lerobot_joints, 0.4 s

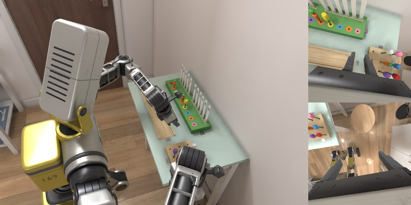R joints -11 115 35 127 122 -92 48, 298 -286 261, 0 0 -100, 0 -100 0, 110. L joints 82 33 -84 118 57 -89 79, 458 78 127, 48 -3 -88, -7 -100 0, 27. Torso joints 349. Base. Camera 114 -502 947, 26 64 -72, 93 -37 1
{"right_j1.pos": -11.5, "right_j2.pos": 114.5, "right_j3.pos": 35.1, "right_j4.pos": 127.4, "right_j5.pos": 122.4, "right_j6.pos": -91.8, "right_j7.pos": 48.0, "right_grip.pos": 100, "left_j1.pos": 82.3, "left_j2.pos": 33.3, "left_j3.pos": -84.1, "left_j4.pos": 117.7, "left_j5.pos": 56.6, "left_j6.pos": -89.0, "left_j7.pos": 78.8, "left_grip.pos": 25, "t1.pos": 348.6, "forward.pos": 0.0, "left.pos": 0.0, "turn_left.pos": 0.0}

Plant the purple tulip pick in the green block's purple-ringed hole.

{"right_j1.pos": -11.6, "right_j2.pos": 114.4, "right_j3.pos": 35.0, "right_j4.pos": 127.6, "right_j5.pos": 122.1, "right_j6.pos": -91.6, "right_j7.pos": 48.1, "right_grip.pos": 100, "left_j1.pos": 81.2, "left_j2.pos": 15.8, "left_j3.pos": -85.6, "left_j4.pos": 116.8, "left_j5.pos": 53.9, "left_j6.pos": -97.8, "left_j7.pos": 92.7, "left_grip.pos": 25, "t1.pos": 350.4, "forward.pos": -0.1, "left.pos": 0.0, "turn_left.pos": 0.0}
